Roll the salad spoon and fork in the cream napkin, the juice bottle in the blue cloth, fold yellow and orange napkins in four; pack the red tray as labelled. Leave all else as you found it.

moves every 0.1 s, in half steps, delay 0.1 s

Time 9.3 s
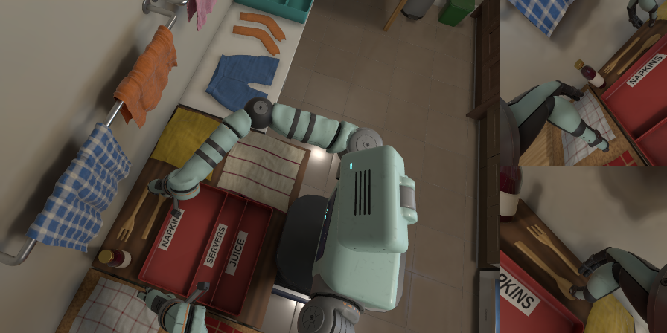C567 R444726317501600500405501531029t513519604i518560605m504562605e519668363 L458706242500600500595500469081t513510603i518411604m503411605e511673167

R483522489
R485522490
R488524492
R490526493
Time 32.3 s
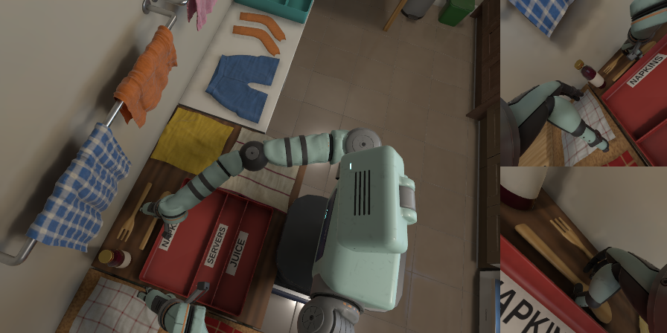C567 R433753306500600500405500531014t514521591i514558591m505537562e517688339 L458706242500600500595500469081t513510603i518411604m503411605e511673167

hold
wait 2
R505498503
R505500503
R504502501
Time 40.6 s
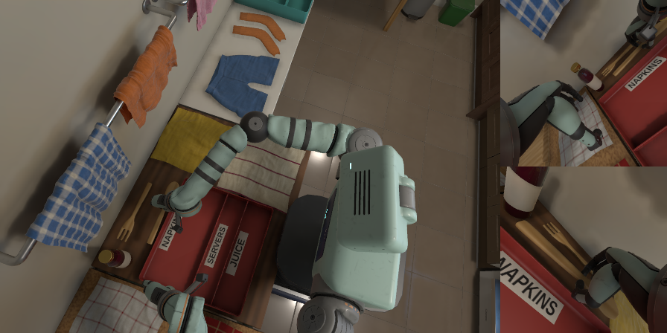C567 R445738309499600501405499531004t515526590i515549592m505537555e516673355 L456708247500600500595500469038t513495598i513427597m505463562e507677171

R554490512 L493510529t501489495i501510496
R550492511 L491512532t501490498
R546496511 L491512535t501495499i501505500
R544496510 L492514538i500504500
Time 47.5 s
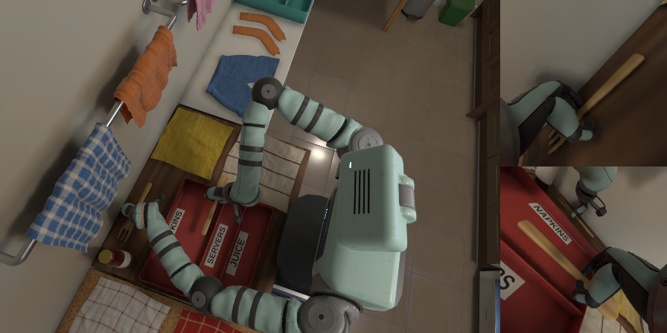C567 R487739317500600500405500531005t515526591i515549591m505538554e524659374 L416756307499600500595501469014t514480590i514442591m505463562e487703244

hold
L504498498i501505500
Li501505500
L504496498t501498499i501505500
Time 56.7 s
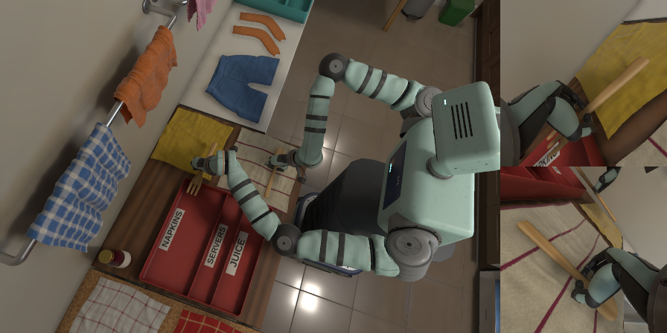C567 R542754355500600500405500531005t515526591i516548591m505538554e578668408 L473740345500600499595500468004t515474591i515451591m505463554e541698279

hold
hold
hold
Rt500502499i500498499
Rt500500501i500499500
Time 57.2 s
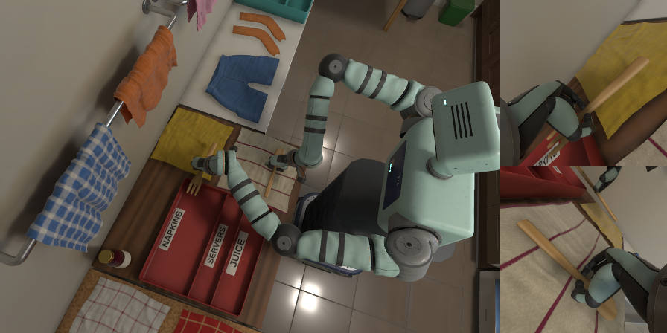C567 R542755355500600500405500531004t515526591i516548592m505538554e578668408 L473740345500600499595500468004t515474591i515451591m505463554e541698279

Rt500499500i500501500
Rt500498500i500502500
Rt500498499i500503499
Rt500497500i500503500
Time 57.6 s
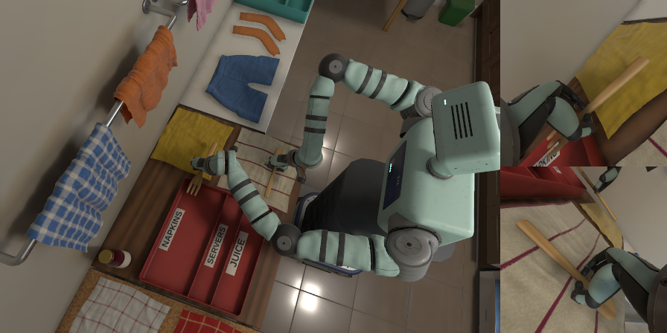C567 R542755355500600500405500531007t515525592i515549592m505538554e578668408 L473740345500600499595500468004t515474591i515451591m505463554e541698279

Rt499493501i499509500m500499503
Rt500496500m500500505
Rm500500505
Rm500500505
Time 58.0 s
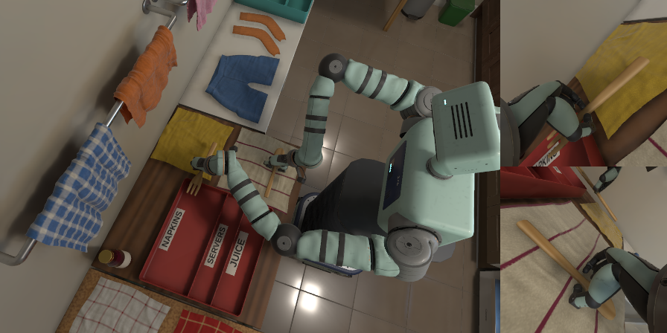C567 R542755355500600500405500531016t514519592i515558592m505537557e578668408 L473740345500600499595500468004t515474591i515451591m505463554e541698279

Rt500501499m500499504
hold
hold
Rm500500501
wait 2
R503492499
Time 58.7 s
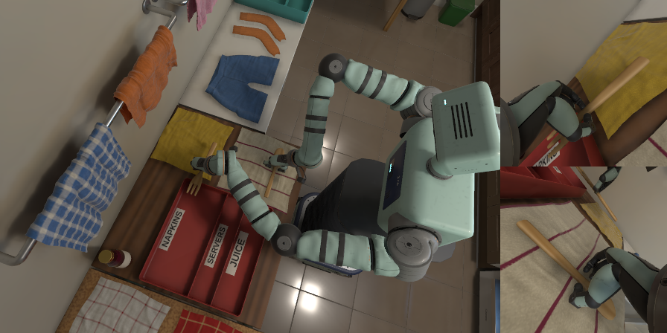C567 R542755355500600500405500531015t514520590i514559592m505536562e578668408 L473740345500600499595500468004t515474591i515451591m505463554e541698279

R503486499
R503480499
R503476499
R502476501
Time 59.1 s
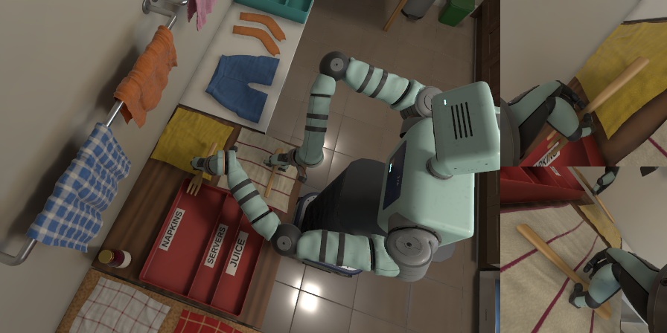C567 R542752355500600500405500531015t514520590i514559592m505536562e578666408 L473740345500600499595500468004t515474591i515451591m505463554e541698279

R502474501
R503470502
R507468504
R509464511
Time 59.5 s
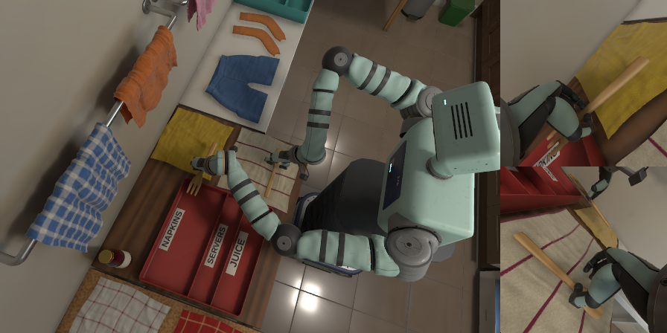C567 R543746356500600500405500531015t514520590i514559592m505536562e579662409 L473740345500600499595500468004t515474591i515451591m505463554e541698279

R512458515
R516456520
R519452522
R521448526
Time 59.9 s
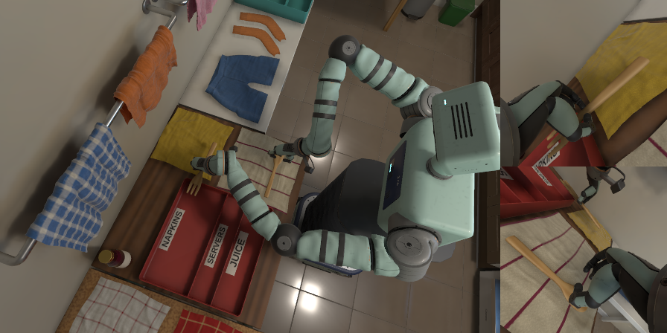C567 R545738359500600500405500531015t514520590i514559592m505536562e582655413 L473740345500600499595500468004t515474591i515451591m505463554e541698279

R520450525
R512470515
R505488503
R503496499
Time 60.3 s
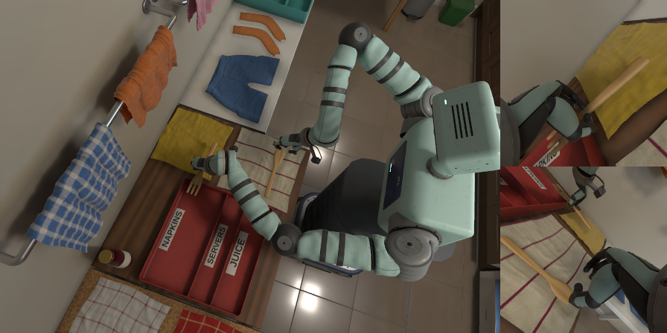C567 R548729364500600500405500531015t514520590i514559592m505536562e588648419 L473740346500600499595500468004t515474591i515451591m505463554e541698279

hold
hold
R504498498498500499500
R509502494493504496500
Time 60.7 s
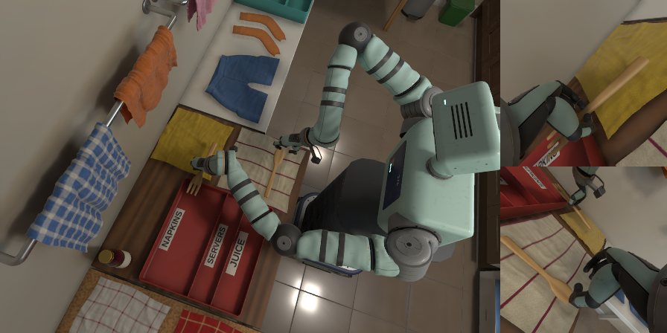C567 R548729364500600500405500531015t514520590i514559592m505536562e588648419 L473740346500600499595500468004t515474591i515451591m505463554e541698279

R518506488484510492500e502510508
R525510480474516485500e503510509
R534512474467522478500e506508513
R541512467460528474500e506512513
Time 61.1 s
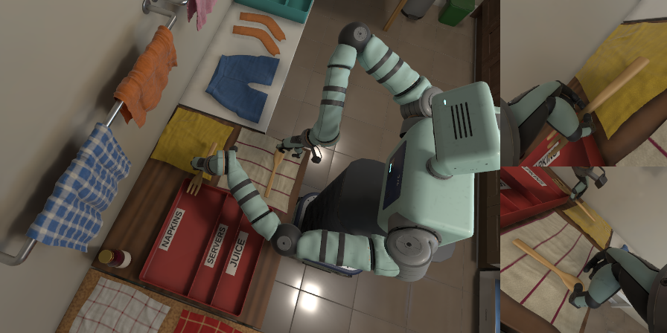C567 R553732360508598484409514539015t514520590i514559592m505536562e588649420 L473740345500600499595500468004t515474591i515451591m505463554e541698279

R545506458452536468500e508516517
R549498448446544462500e511514524
R550488442440554456500e512514525
R546476437433564449500e513516520
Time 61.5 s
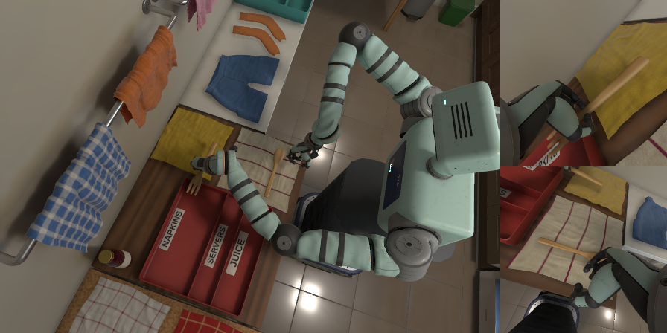C567 R563732348521580444432553551015t514520590i514559592m505536562e590651423 L473740346500600499595500468004t515474591i515451591m505463554e541698279

R537460433430572442500e516520527
R523444436428580435500e519518529
R507432442426588427500e521520530
R488422453424594419500e520524528
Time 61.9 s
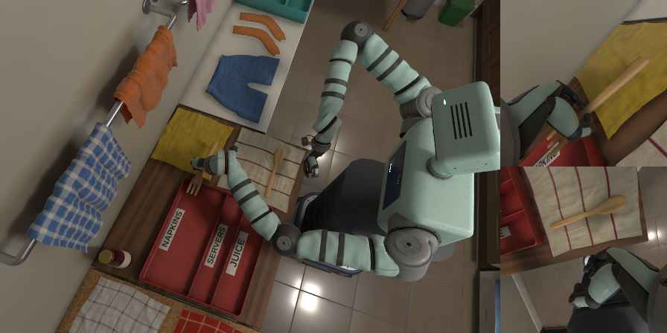C567 R569721333501532405495595532015t514520590i514559592m505536562e593654429 L473740346500600499595500468004t515474591i515451591m505463554e541698279

R467418471423596413500e521526526
R448422492423598406500e523528530
R432430515421602402500
R423446540422602401500
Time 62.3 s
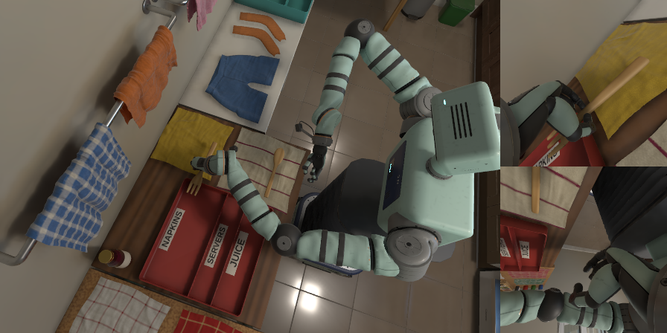C567 R560705328446500416551579467015t514520590i514559592m505536562e598657434 L473740346500600499595500468004t515474591i515451591m505463554e541698279

R422464561421600402500
R428486580420600404500
R440508595422598408500e528524523
R453526603427598414500e526514519
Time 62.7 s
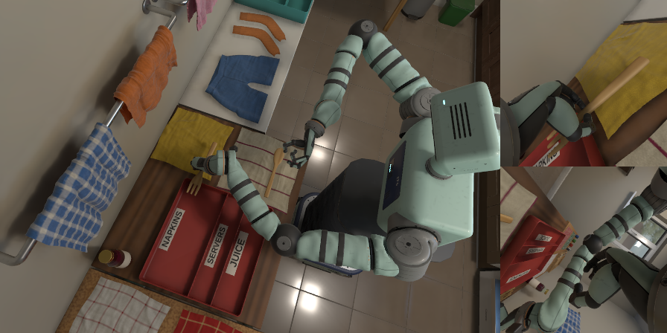C567 R539699346408532479519490402015t514520590i514559592m505536562e604662440 L473740346500600499595500468004t515474591i515451591m505463554e541698279

R471538606432596422500e527516520
R492546603436594429500e523516515
R510552598444590437500e523512515
R523554589452584442500
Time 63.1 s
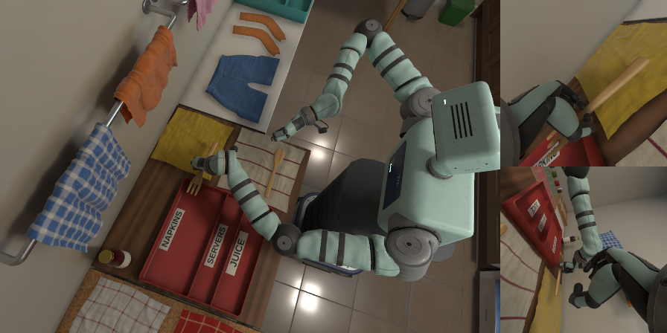C567 R535710370438578508437458434015t514520590i514559592m505536562e610665444 L473740346500600499595500468004t515474591i515451591m505463554e541698279

R534550580462578449500
R543544569469572456500
R546538557475564462500e514508507
R544530546483554467500e512510508
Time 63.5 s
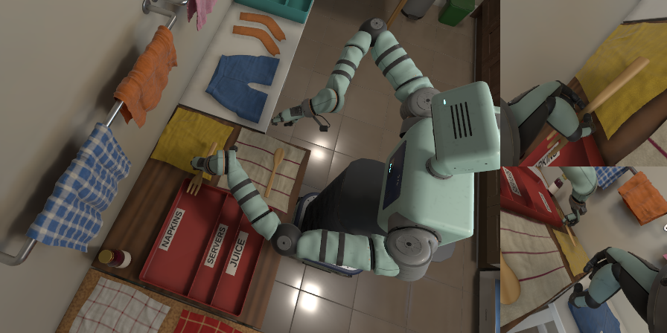C567 R543721385473596507404474486015t514520590i514559592m505536562e615666447 L473740346500600499595500468004t515474591i515451591m505463554e541698279

R541522536487546472500e510506507
R533516529490536479500
R527512520495526485500
R519508510498516489500
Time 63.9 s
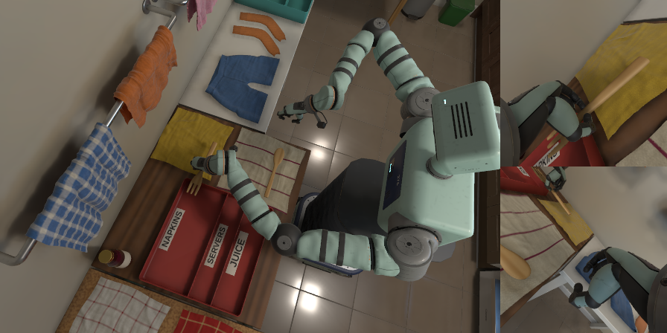C567 R553727395497600500403497525015t514520590i514559592m505536562e619667449 L473740346500600499595500468004t515474591i515451591m505463554e541698279

R509500504499508494500
hold
hold
hold
hold
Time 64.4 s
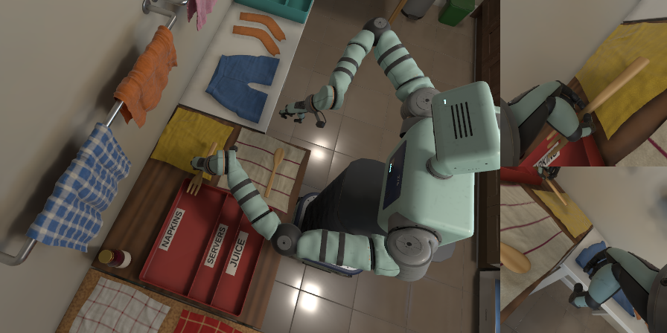C567 R555728396500600500405500531015t514520590i514559592m505536562e619667449 L473740346500600499595500468004t515474591i515451591m505463554e541698279

R502496497
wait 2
L530496505
L556496513500498500500
R502496497 L562496515
L562496515
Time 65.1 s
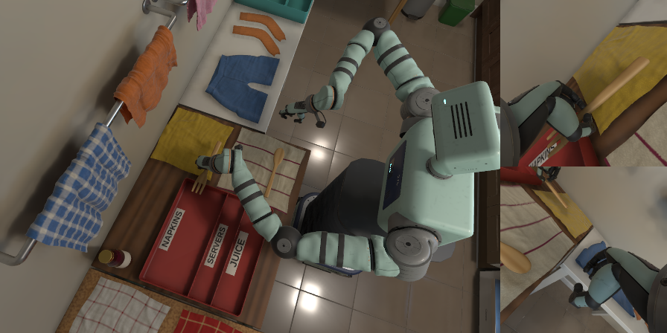C567 R555728396500600500405500531015t514520590i514559592m505536562e619667449 L479740347500600499595500469004t515474591i515451591m505463554e541700277

L561496514500498500500
L559498512t500496498
L558498510501498498500
L559496508501498498500
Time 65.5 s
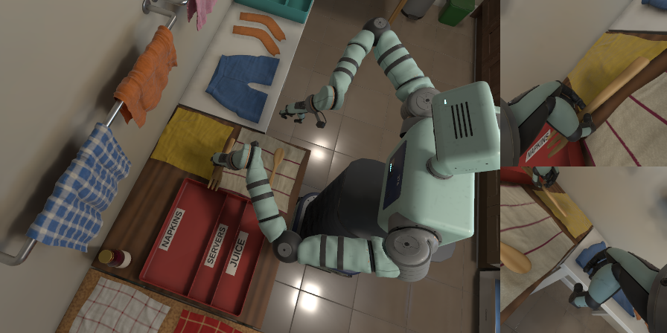C567 R555728396500600500405500531015t514520590i514559592m505536562e619667449 L491739350499600499595500470004t515474591i515451591m505463554e543704275

L558496507
L556498506500498500500
L554498502e504510498
L555498500
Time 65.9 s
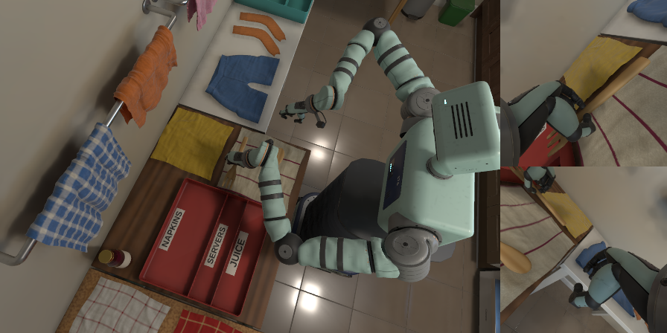C567 R555728396500600500405500531015t514520590i514559592m505536562e619667449 L505740353499600500596501472004t514474590i515451591m505463554e545708274

L554498497
L557500497
L560504496
L559504494
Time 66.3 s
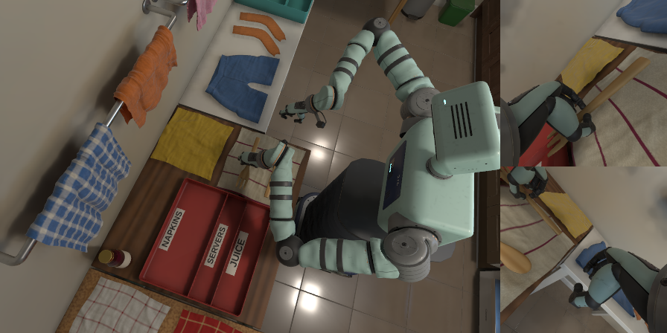C567 R555728396500600500405500531015t514520590i514559592m505536562e619667449 L517740353499600500596501472004t514474590i515451591m505463554e546712272

L555506493
L552506494
L548508493
L542510494e508512498
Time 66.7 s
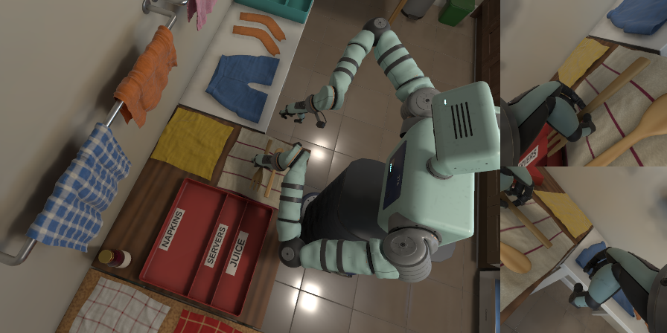C567 R555728396500600500405500531015t514520590i514559592m505536562e619667449 L529742351499600500596501472004t514474590i515451591m505463554e549717272

L535510494
L529510493
L523512494
L518514495
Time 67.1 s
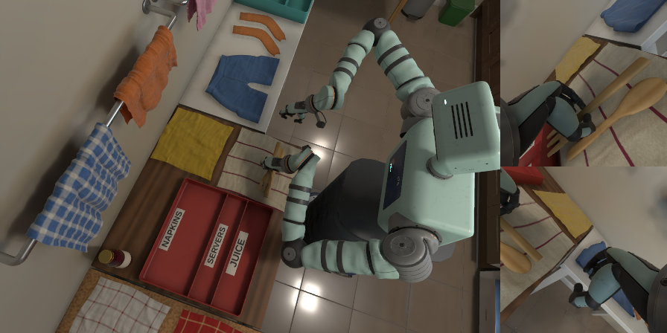C567 R555728396500600500405500531015t514520590i514559592m505536562e619667449 L537745350499600500596500472004t514474590i515451591m505463554e552720272

L513518494
L511518495
L507510497
hold
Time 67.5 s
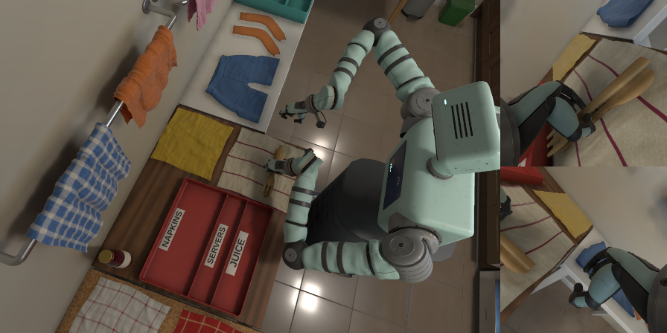C567 R555728396500600500405500531015t514520590i514559592m505536562e619667449 L540749350500600500596500472004t514474590i515451591m505463554e553722271

hold
hold
L502498497
L502500497
L501502498500498500500
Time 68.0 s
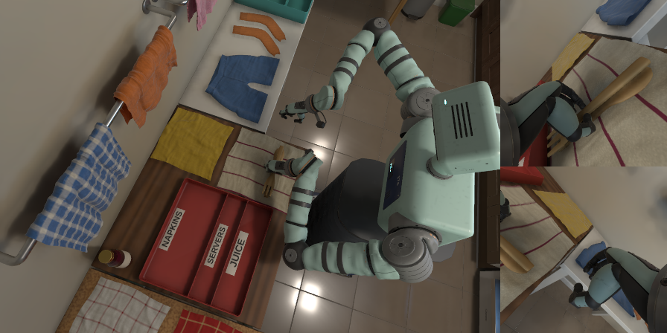C567 R555728396500600500405500531015t514520590i514559592m505536562e619667449 L540750350500600500596500472004t514474590i515451591m505463554e554723270

L501502498
L503502499
L503502499
L502502497
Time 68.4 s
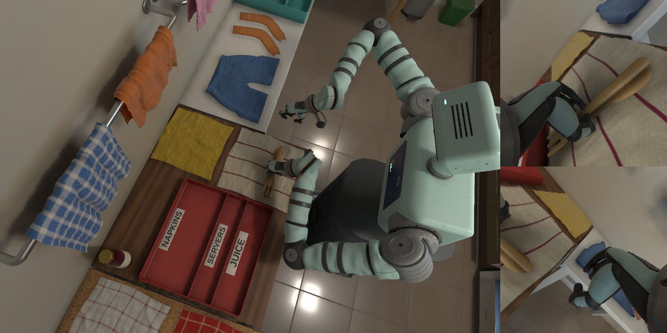C567 R555728396500600500405500531015t514520590i514559592m505536562e619667449 L541751350500600500596500473004t514474590i515451591m505463554e554723271

L502502497
L501502498
L503502499
L504502498501498498500
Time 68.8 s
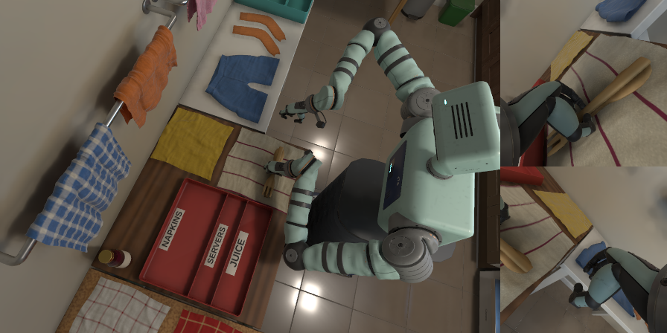C567 R555728396500600500405500531015t514520590i514559592m505536562e619667449 L541752350500600500596500473004t514474590i515451591m505463554e554723270

hold
L501496498
hold
hold
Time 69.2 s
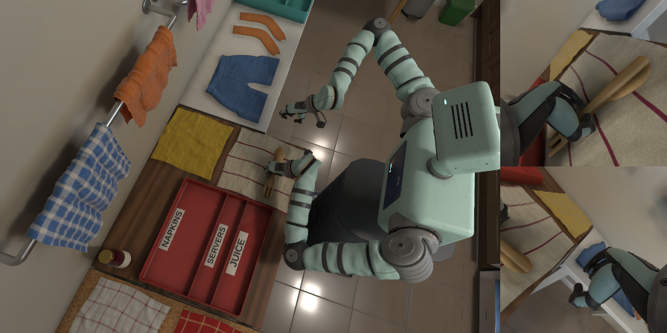C567 R555728396500600500405500531015t514520590i514559592m505536562e619667449 L541753350500600500596500474004t514474590i515451591m505463554e555724270

Lt500498499i501502499
Lt500499500i500501500
Lt500501500i500499500
Lt500502500i499498500
Lt500502500i500498500
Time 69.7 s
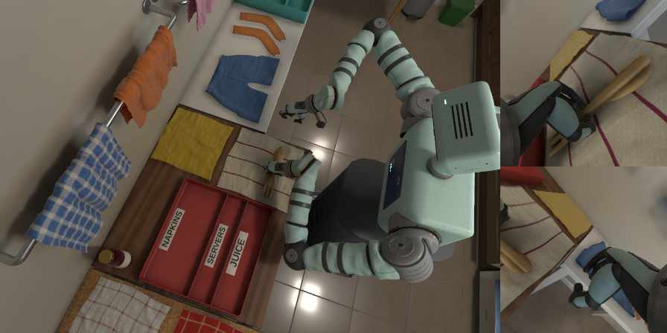C567 R555728396500600500405500531015t514520590i514559592m505536562e619667449 L541753350500600500596500474005t514474591i515451592m505463554e555724270

Lt500503500i500497500
Lt499507501i499492500m500500502
Lt500504500m500500505
Lm500500505
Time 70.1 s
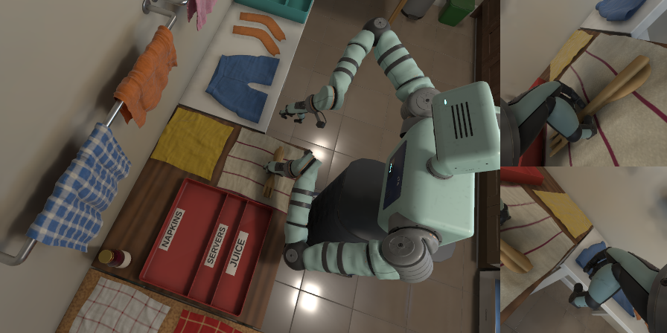C567 R555728396500600500405500531015t514520590i514559592m505536562e619667449 L541753350500600500596500474011t514478591i515447592m505463555e555724270

Lm500500505
Lm500500504
hold
hold
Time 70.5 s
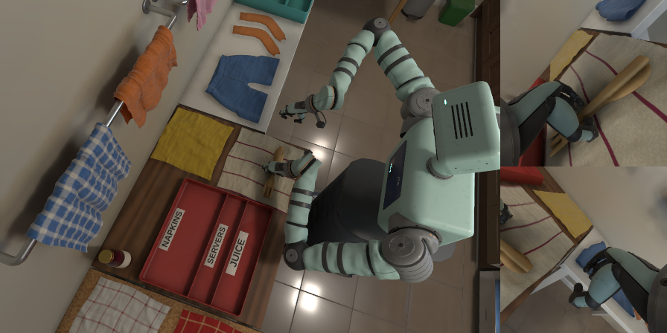C567 R555728396500600500405500531015t514520590i514559592m505536562e619667449 L541753350500600500596500474016t514480591i514441592m505463560e555724270

hold
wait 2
L501490498
L501480498
L502476497
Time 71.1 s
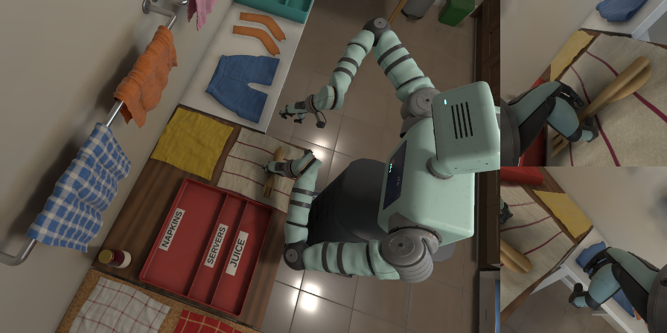C567 R555728396500600500405500531015t514520590i514559592m505536562e619667449 L541752350501600500596499474016t514480591i514441592m505463562e554724270

L502474497501502503500
L503472495499508502500
L504472491500516500500
L506470480500524500500
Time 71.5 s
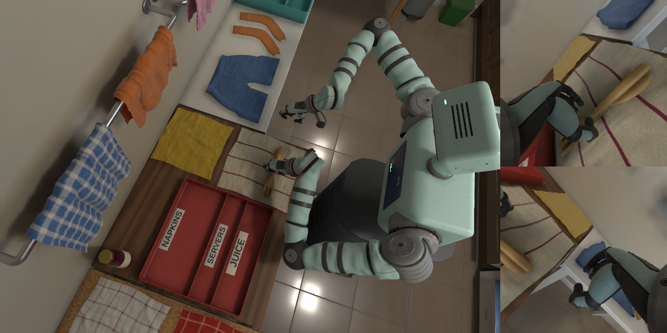C567 R555728396500600500405500531015t514520590i514559592m505536562e619667449 L541746349500600500595500469016t514480591i514441592m505463562e554723271

L510466471500528500500e481474456
L513464463500530500500
L512466460500528500500
L509480472500516500500
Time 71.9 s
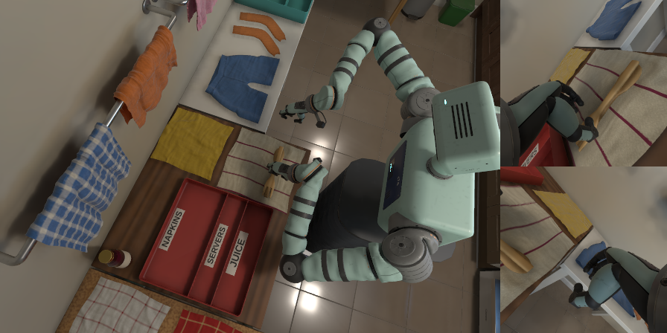C567 R555728396500600500405500531015t514520590i514559592m505536562e619667449 L543739342499600500586501449016t514480591i514441592m505463562e550718261

L504492491
hold
hold
Lt500500501i500499502m500500501
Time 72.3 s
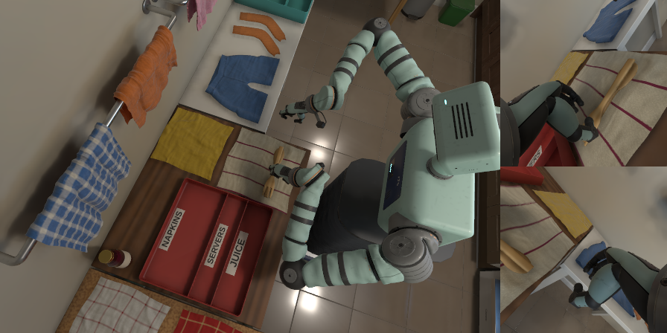C567 R555728396500600500405500531015t514520590i514559592m505536562e619667449 L543738340499600500584501446016t514480591i514441592m505463562e550716257

Lt500505506i500493508m499500510
Lt500515513i501481513m498492527
Lt502524512i502476510m498468539
Lt500525507i504480505m499449533
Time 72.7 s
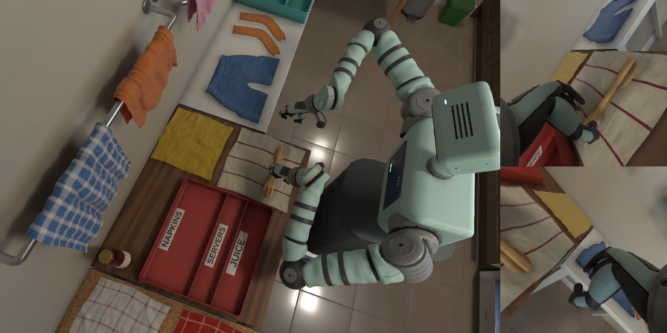C567 R555728396500600500405500531015t514520590i514559592m505536562e619667449 L544738340499600500584501446024t514485597i514433600m505463573e550716257

Lt498516501m500461518
Lt498508499i502494500m501476503
Lm500489499
hold
